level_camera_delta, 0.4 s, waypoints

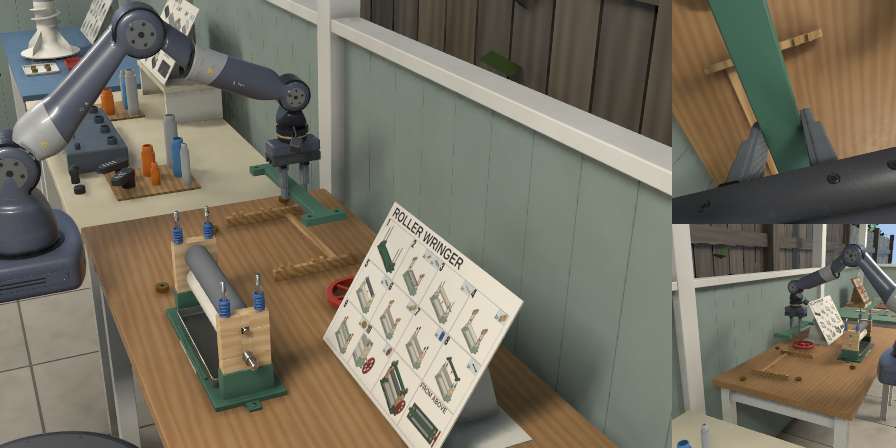R -97 722 1808, 0 100 0, -91 0 -42, 34. Base. Camera 898, 0 41 91, 100 1 0

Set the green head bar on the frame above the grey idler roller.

R455432361500501500466 B500500500
